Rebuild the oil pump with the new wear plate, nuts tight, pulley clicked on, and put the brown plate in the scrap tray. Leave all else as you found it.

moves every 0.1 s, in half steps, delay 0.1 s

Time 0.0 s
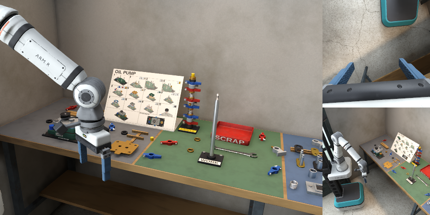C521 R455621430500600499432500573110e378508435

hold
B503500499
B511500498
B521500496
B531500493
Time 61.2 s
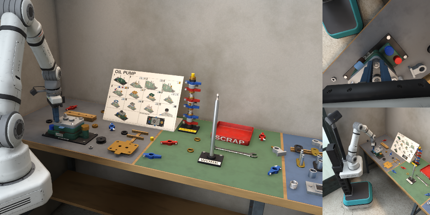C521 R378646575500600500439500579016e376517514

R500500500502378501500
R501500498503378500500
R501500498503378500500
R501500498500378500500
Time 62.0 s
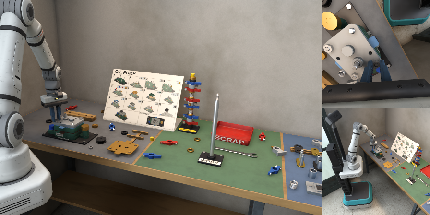C521 R378646575500600500433500426016e376517513

R501500498501378498500
R501500498500378500500
R501500498500376500500
R501500498501376498500
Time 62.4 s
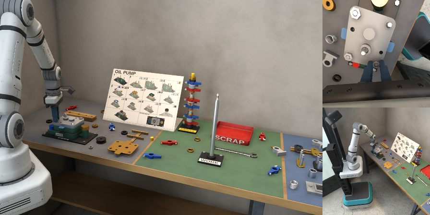C521 R378646575500600500513500401016e376517513

R501500498501378498500
R500500500500378500500
R500500500500378500500
R500500500500404500500
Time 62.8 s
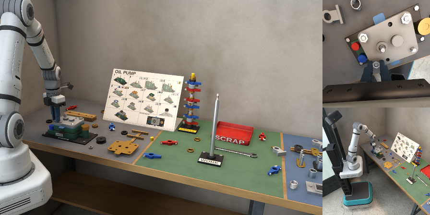C521 R378646575500600500585500447016e376517513

R500500500500450500500
hold
hold
hold
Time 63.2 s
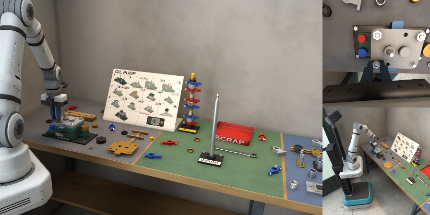C521 R378646575500600500597500477016e376517513

R500500500500500500510
hold
hold
hold
R500500500500526500500
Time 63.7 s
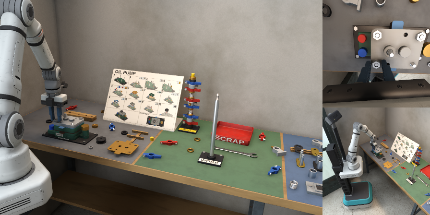C521 R378646575500600500597500477026e376517513

R500500500500572500500
R500500500500608500500
R500500500500620500500
R500500500500622500500
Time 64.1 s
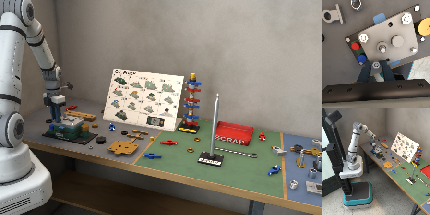C521 R378646575500600500572500430026e376517513

R501500498500622500500
R501498498500622500500
R500498500500624500500
R500500500499624502500
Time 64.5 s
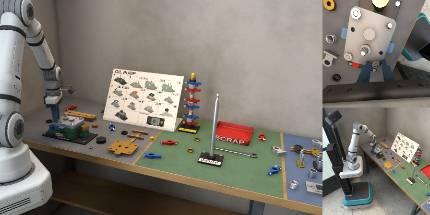C521 R378646575500600500493500400026e376517513

R500500500499622502500
R500500500499622502500
R500500500498622499500
R500500500498622499500
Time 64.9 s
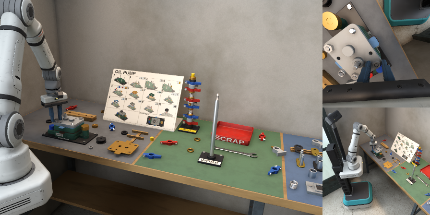C521 R378646575500600500419500442026e376517513

R500500500500622500500
R500500500500622500500
R500500500499624502500
R500500500499624502500
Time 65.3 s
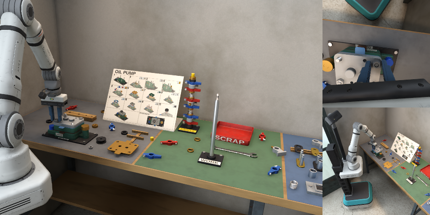C521 R378646575500600500403500524026e376517513

R500498500500622500500
R500498500500622500500
R498500499500622500500
R500500500500622500500
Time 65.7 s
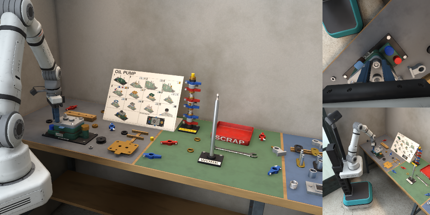C521 R378646575500600500457500590026e376517513

R500500500500622500500
R500500500499622502500
R500500500499624502500
R500500500500598500500
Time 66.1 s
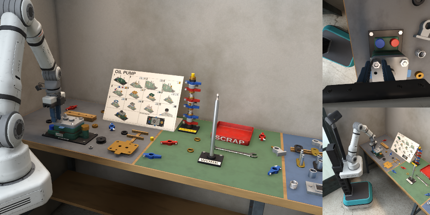C521 R378646575500600500541500591026e376517513

R500500500500550500500
hold
hold
R500498500500500500474
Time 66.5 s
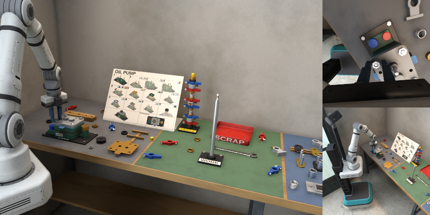C521 R378646575500600500569500573026e376517513

hold
hold
hold
R500500500
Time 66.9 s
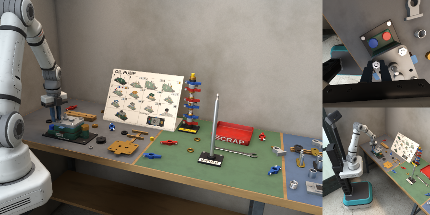C521 R378646575500600500569500573017e376517513

hold
R500500500500492500500
R500500500501450498500
R500500500501406498500
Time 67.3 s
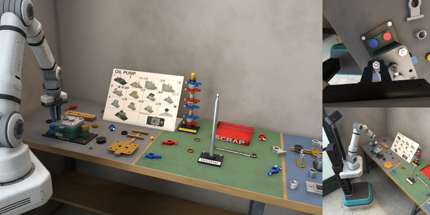C521 R378646575500600500565500576016e376517513

R500500500500384500500
R500500500500380500500
R500500500501378498500
R500500500500376500500
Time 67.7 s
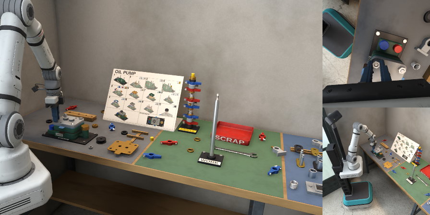C521 R378646575500600500489500599016e376517513

R500500500502376501500
R500500500502378501500
R500500500500378500500
R501500498501378498500
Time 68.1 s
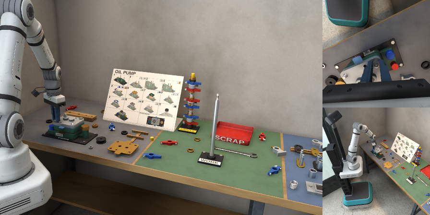C521 R378646575500600500417500555016e376517513

R501500498502378501500
R501500498500376500500
R501500498500376500500
R501500498501378498500
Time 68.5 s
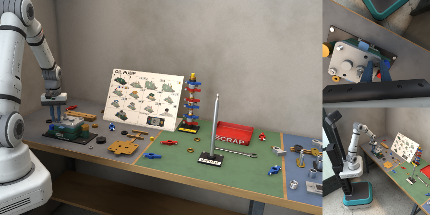C521 R378646575500600500404500471016e376517513

R501500498501378498500
R501500498500378500500
R501500498500378500500
R501500498501376498500
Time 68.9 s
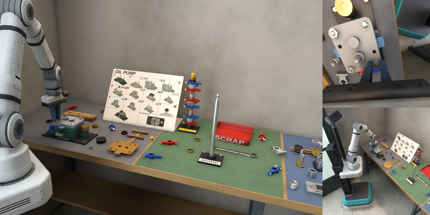C521 R378645575500600500460500408016e376517513

R501500498503376500500
R501500498502378501500
R501500498500378500500
R501500498501376498500
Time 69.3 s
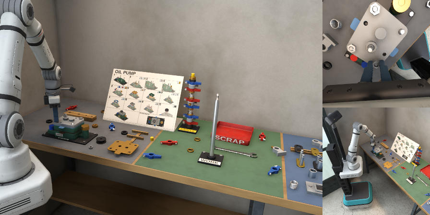C521 R378645575500600500544500410016e376517513

R500500500501376498500
R500500500500386500500
R500500500500426500500
hold
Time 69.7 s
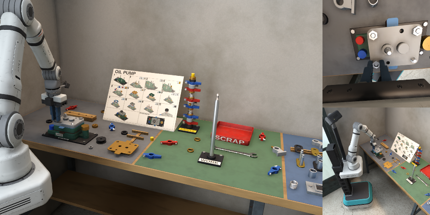C521 R378645575500600500596500472016e376517513

hold
R500500500500500500500
hold
hold
R500500500500500500510
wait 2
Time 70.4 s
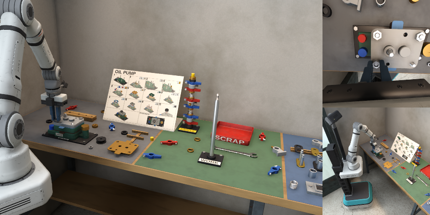C521 R378645575500600500597500477019e376517513

hold
R500500500500508500500
R500500500500548500500
R500500500500592500500
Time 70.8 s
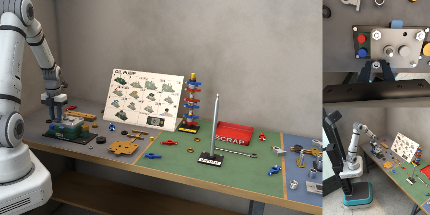C521 R378645575500600500596500472026e376517513

R500500500500616500500
R500500500500622500500
R500500500500624500500
R501498498500624500500
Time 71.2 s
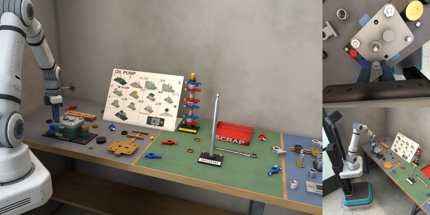C521 R378646575500600500546500411026e376517513

R501498498500622500500
R500500500499622502500
R500500500499622502500
R500500500497622500500
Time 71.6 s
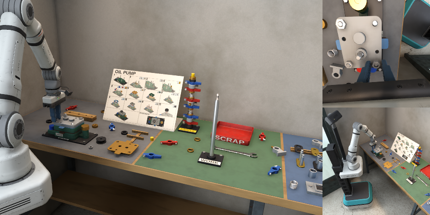C521 R378645575500600500461500408026e376516513

R500500500498622499500
R500500500500622500500
R500500500500622500500
R500498500499624502500
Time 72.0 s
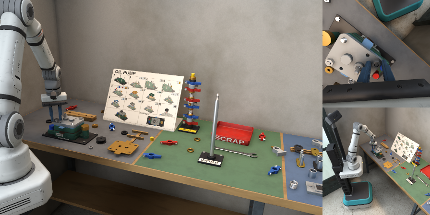C521 R378646575500600500404500470026e376517513

R500500500499624502500
R500500500500622500500
R500500500500622500500
R498500499500622500500
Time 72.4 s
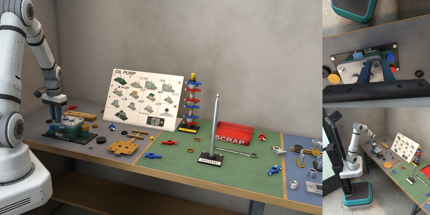C521 R378645575500600500416500554026e376517513

R500500500499622502500
R500500500499622502500
R500500500500624500500
R500500500498622499500
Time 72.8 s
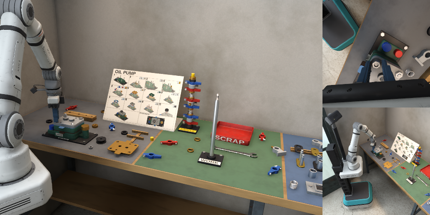C521 R378646575500600500488500599026e376517513

R500498500500622500500
R500498500500614500500
R500500500500574500500
R498500499500530500500
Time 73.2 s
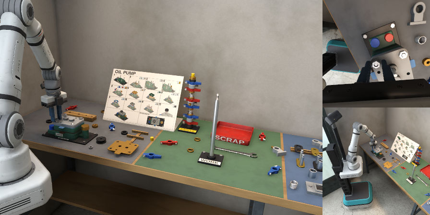C521 R378645575500600500564500577026e376517513

R500500500
hold
R500500500500500500474
hold
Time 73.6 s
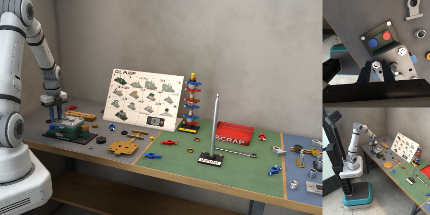C521 R378645575500600500569500573026e376517513

hold
hold
R500498500500492500500
R500498500500450500500
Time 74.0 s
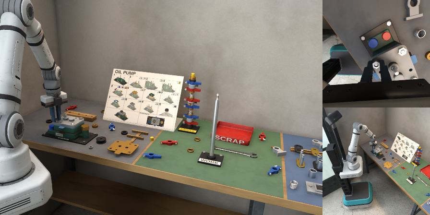C521 R378646575500600500568500573016e376517513

R500498500500406500500
R500498500500384500500
R500498500500378500500
R500498500500378500500
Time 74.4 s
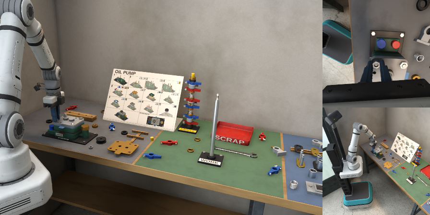C521 R378646575500600500511500599016e376517513

R500498500500378500500
R500498500500378500500
R500498500502376501500
R500498500502376501500
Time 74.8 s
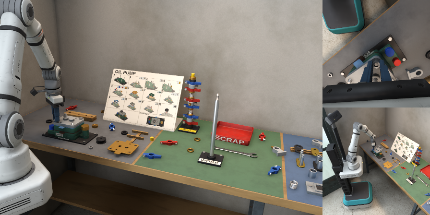C521 R378645575500600500431500572016e376517513

R501498498500378500500
R501498498500378500500
R501498498502378501500
R501498498503378500500
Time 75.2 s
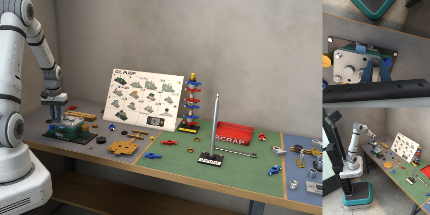C521 R378645575500600500400500493016e376517513

R501498498501378498500
R501498498501376498500
R501498498500376500500
R501498498501378498500
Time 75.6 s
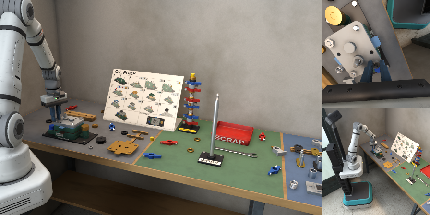C521 R378645575500600500441500419016e376517513

R501498498501378498500
R501498498501376498500
R501498498500376500500
R501498498500378500500
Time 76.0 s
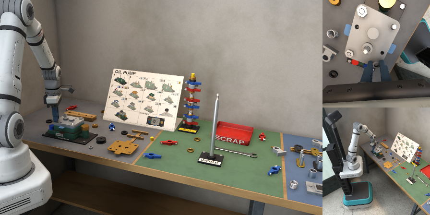C521 R378645575500600500525500403016e376517513

R500498500501378498500
R500498500503378500500
R500498500502386501500
R500498500500426500500
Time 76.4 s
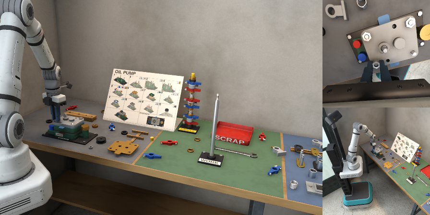C521 R378645575500600500590500456016e376517513

R500500500500470500500
hold
hold
R500500500500500500510
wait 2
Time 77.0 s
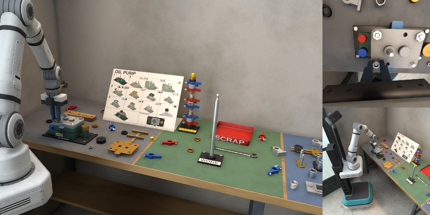C521 R378645575500600500597500477016e376517513

hold
hold
hold
R500498500500508500500
R500498500500548500500
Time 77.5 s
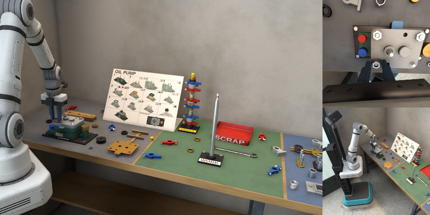C521 R378645575500600500597500477026e376517513

R500500500500592500500
R501500498500616500500
R501500498500622500500
R500498500500624500500
